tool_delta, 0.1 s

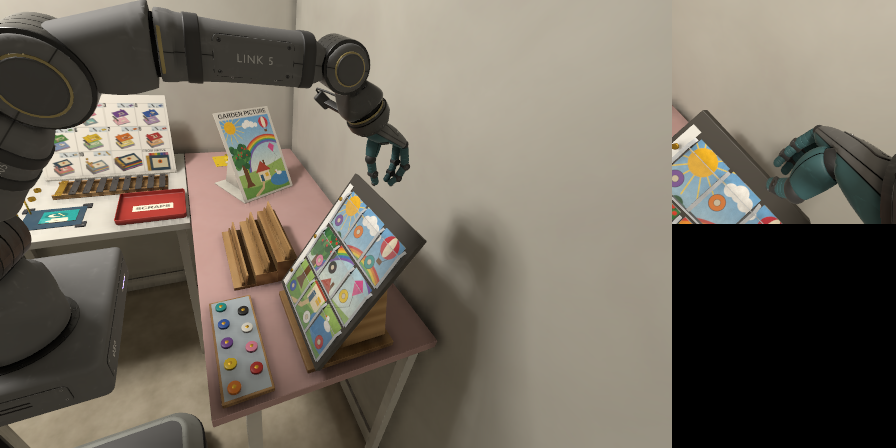R 110 238 516, 4 100 3, 91 -5 41, 15, tips 12 26 104, 18 53 106, 3 53 105. Base. Camera 611, 6 56 83, 99 -11 0

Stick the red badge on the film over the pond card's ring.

R501484478500500500502t500499500i500502500m500501500
